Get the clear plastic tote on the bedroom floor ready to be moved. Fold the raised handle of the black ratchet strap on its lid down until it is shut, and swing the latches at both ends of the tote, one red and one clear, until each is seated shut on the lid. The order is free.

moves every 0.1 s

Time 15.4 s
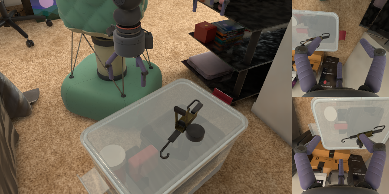C543 R491612391500600500531500595102e460471413 L558592471500600500531500595102e531470528

R500498501500500500460 L500499501500500500460
R494501499499500499460 L501504503498500500460
R486505495497500497460 L504513507496500499460
R473512489495500493500 L508527512492500499500
R461520484493500490460 L512539515488500498460
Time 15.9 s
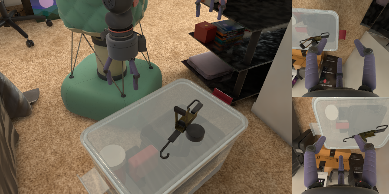C543 R485614389505600497531501595072e457472412 L560598473501600495531505595068e533471529

R452527480492500488460 L513549517486500497460
R448531480492499487460 L513553517485500497460
R447533479492499486460 L512556516484500497460
R448535479492499486467 L512557516484500497460
R449537479492500485500 L511557515484500497460
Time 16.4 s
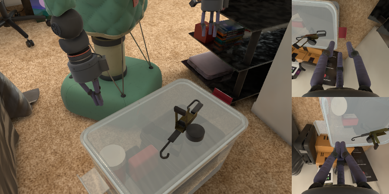C543 R465629379524596487530505595002e441483403 L565621480505596474532523592027e543486537

R450539480492500485500 L510556514484500497463
R451540480493500485500 L510557513483500497500
R452542481494499486500 L509558512483500497500
R454543482494499486500 L509558511484500496500
R456545483495500486500 L509558510484499496500
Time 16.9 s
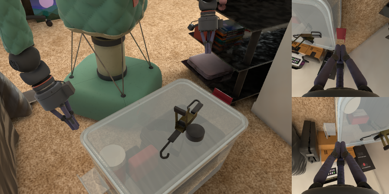C543 R445647370545587480531506595002e421505395 L569646485510587452533542584002e548511548

R458547484495500485500 L509558509484499496500
R460550484496500485500 L508559508484499497500e507575521
R464553486497500486500 L507558505486500497500e502574517
R469555487497500488500 L505557503488500497500
R478550490498500492500 L504549501491500498500
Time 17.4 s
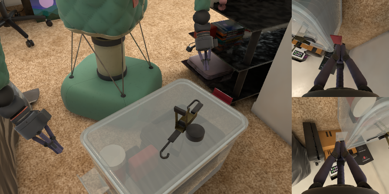C543 R430669363562575478531503595002e406537398 L572671487514575436535557574002e550541556

R488541493 L503537501
R495526496 L502523500
R499513498499501500500 L501511500
hold
hold
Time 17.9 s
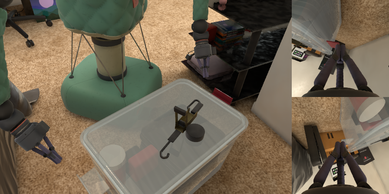C543 R428679361564574476532503595002e405552402 L572679487514573433536559572002e549553557

hold
hold
hold
hold
R499497501 L500497501
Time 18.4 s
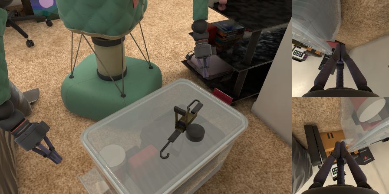C543 R428679361564574476532503595002e405552402 L572679487514573433536559573002e549553556

hold
hold
R500498500
hold
hold
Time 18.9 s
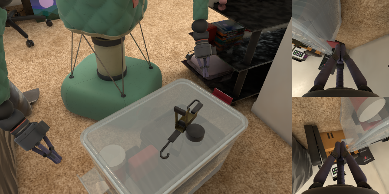C543 R428678361564574476532503595002e405552402 L572678487514573433536559573002e549553557

R501499500 L500500499
R508507497 L501508492
R516517494 L502517483
R525526491 L502526475
R528530489500500500500 L504530470
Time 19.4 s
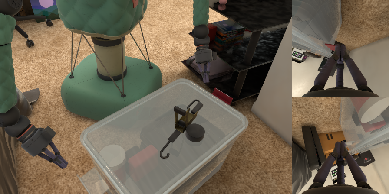C543 R434685359564574477531503595002e408557403 L573685481514573433536559572002e548558553

R530531488 L504532469
R529530488 L504531469
R525526491 L503526474e476536478
R520520493 L503520480e476531483
R515515494 L503515484e475529486
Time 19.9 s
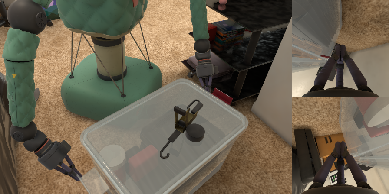C543 R444696355564574477531502595002e417574408 L576697470514573433536559572002e541574542

R514513495 L503514486e468532488
R513506493 L504507486e471525489
R511495490 L508495487e482510491
R506482487 L510482491
R501474488 L511474497
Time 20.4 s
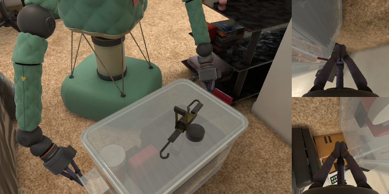C543 R449697351563574477532503595002e422578410 L578697465514573434536559573002e532581538

R498469491 L510469501
R499466489501499499500 L512466500
R502466494 L509465497499501501500
R505467495502499498500 L503467494499501502500
R510467499502499498500 L499468491498501503500
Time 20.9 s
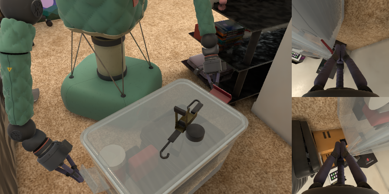C543 R450684348565573478531501595002e420563402 L581684464513573433535560572002e539568539

R514469502502499497500 L497469487498501503500
R517474507502499498500 L492473485
R519480509502499498500 L487479484498502502500
R518485509502499498500 L487484485
R516489509 L488489487499501501500
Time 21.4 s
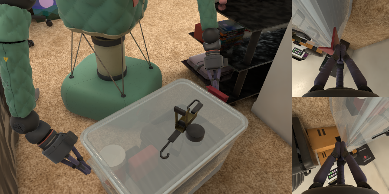C543 R457675351567572481530497595002e422551397 L578675458510572431535562570002e542558536

R513493509 L489493489
R511495508 L489496491
R510497508 L491497492
R512498510 L489498492
R513498511 L488498491
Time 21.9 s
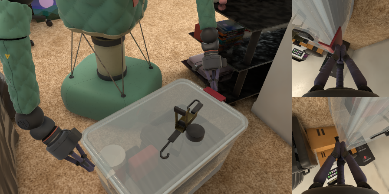C543 R459674352565573480531499595002e423548395 L576674455511573433535561572002e540556534

hold
hold
hold
R502494503 L497494499
R495488497 L505489506
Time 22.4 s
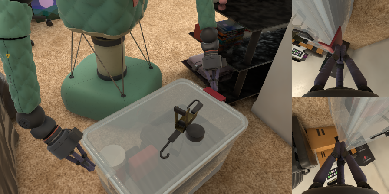C543 R459674352565573480531499595002e423547395 L576674456511573433535561572002e540556534

R494472495 L511477511497501502500
R496458495502499499500 L516466517499500501540
R509449499505497501500 L518455519499500500540
R524448507510495501500 L513449519500500500540e514452516
R538453513514494501500 L510445518500500500540e512448516
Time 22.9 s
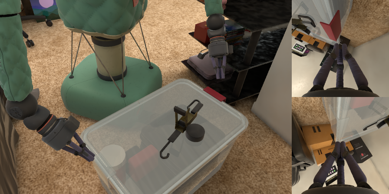C543 R462657352567574488527491596002e423533392 L582659462510572431534563570019e546543540

R546459516516494501500 L508443517500500501540e509447516
R553466518517494502500 L505445516500501501540
R557472519517494502500 L503448514500501501540
R558477520516494502500 L501457512500501500536
R559482522516493501500 L501468508
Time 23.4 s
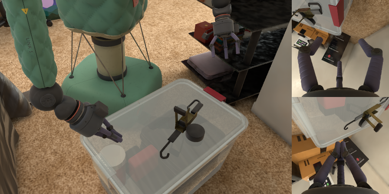C543 R484645361564576511520469593002e437519389 L584638468510572431534563570102e549522546

R559485522516494501500 L500481505
R560487523516494501500
R560490526517494502500
R559492528516494502500
R556495529515494501500
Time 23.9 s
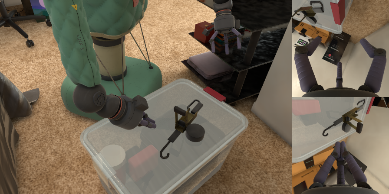C543 R509641372559573535513449585002e453519390 L584635469510572431535563570102e549517548

R551499531514495501500
R540500527510497500500
R527501521
R514500513 L499498501
R506499507500500500500
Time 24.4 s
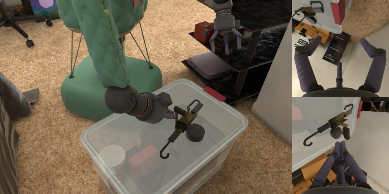C543 R523642381557569545511440579002e464524392 L584635469510572431535563570102e549517548

hold
hold
hold
hold
R506499510
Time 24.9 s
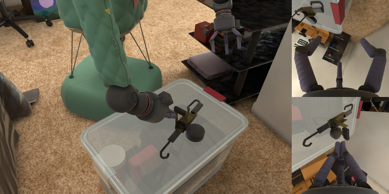C543 R523642382557569545511440579002e464523392 L584635469510572431535563570102e549517548

R513500519
R519499527499500501500
R521497528498500501500
R521494529497500503500
R522493530495500504500
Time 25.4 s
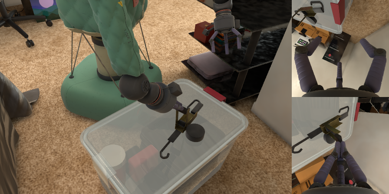C543 R530641392555571543512442581002e469519393 L584635469510572431535563570102e549517548

R524496533494500505500
R525500536493501506500
R525506535493501506500
R525512535493501507500
R524519533493501506500
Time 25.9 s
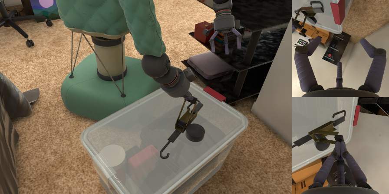C543 R540643407549580535518452586002e479513398 L584635469510572431535563570102e549517548

R522521531493501506500
R519524528493501506500
R516526523493501506500
R513524518494501505500
R510521513495501504500
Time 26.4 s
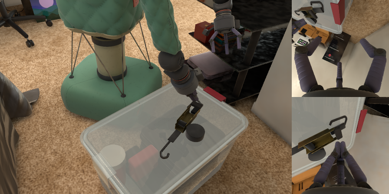C543 R547654417543586526522462590002e490518405 L584635469510572431535563570102e549517548

R506517509496500503500
R504515507496500503500
R503512505
R502511505497500502500
R502509503
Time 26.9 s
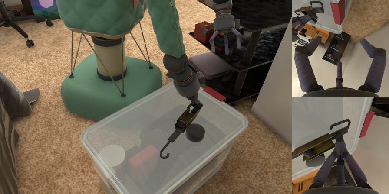C543 R549661420540589522523467591002e494524408 L584635469510572431535563570102e549517548

R501508502498500501500
hold
hold
hold
R498484501500500500540
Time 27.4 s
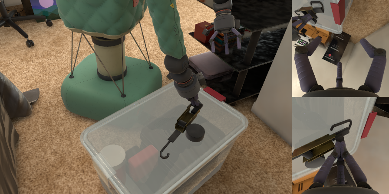C543 R549662420540589521524468592002e495526409 L584635469510572431535563570102e549517548

R496467501500500500540
R493447499500500500540
R489437498500500500540
R485434498500500500540
R483436497500500500540
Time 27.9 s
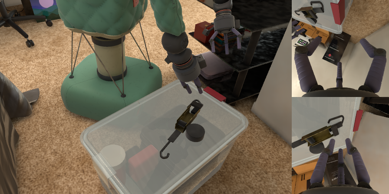C543 R546641418540590520524469592043e491507408 L584635469509572431535563570102e549517548

R484446498500500500540
R487459499500500500540
R492476501501500500533
hold
R498496502
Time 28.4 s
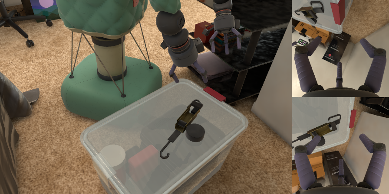C543 R542628418540589521524468592102e486492408 L584635469510572431535563570102e549517548

hold
hold
hold
hold
hold
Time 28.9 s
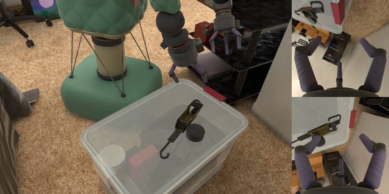C543 R542628418540589521524468592102e486492407 L584635469510572431535563570102e549517548

R499499502
hold
hold
hold
hold
